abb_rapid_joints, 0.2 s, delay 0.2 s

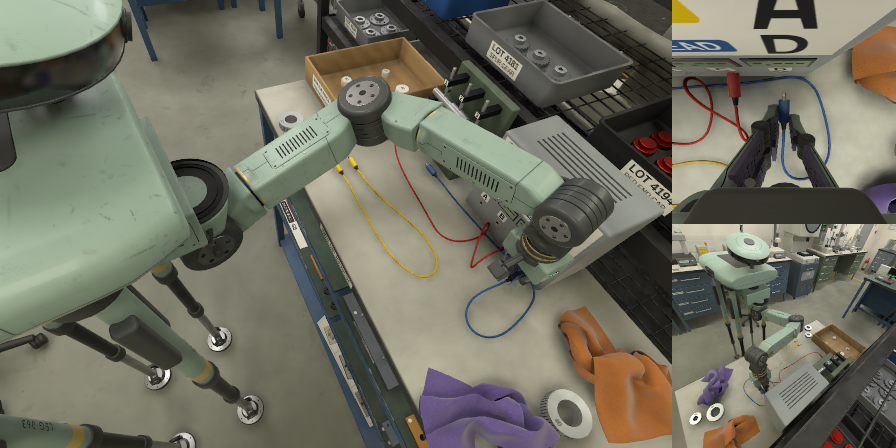R joints -8 108 81 88 84 96 105, 691 -342 52, 20 -2 -98, -13 -99 0, 13. Torso joints 551. Base. Camera 222 -391 651, 33 44 -84, 85 -52 6
MoveAbsJ [-7.7,107.7,80.9,88.5,83.9,96.4,105.2], vmax, fine, tool0;
g_MoveTo 12.6;
Set_torso [551.4];
Set_base [0.0,0.0,0.0];

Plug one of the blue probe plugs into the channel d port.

MoveAbsJ [-7.5,107.6,81.3,87.1,84.5,96.0,106.2], vmax, fine, tool0;
g_MoveTo 0.0;
